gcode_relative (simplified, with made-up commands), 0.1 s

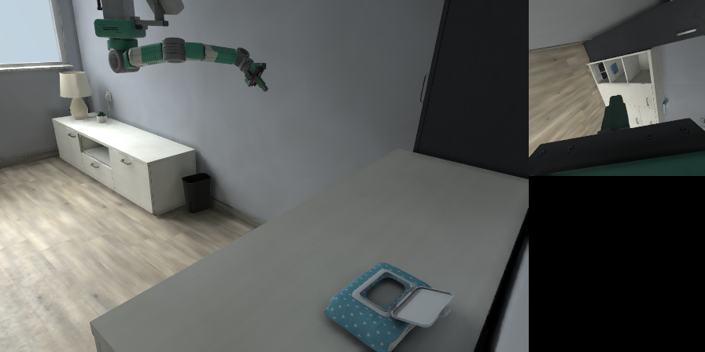R 717 -24 991, 64 -51 -57, 45 -36 82, 0. Base. Camera 948 -1727 1260, -12 91 -39, 99 14 3

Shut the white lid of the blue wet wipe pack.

G91 G1 X0.0 Y0.0 Z0.0 A0.0 B0.0 C0.0 S0.3
M100 (base) 19.3 -11.5 -1.4
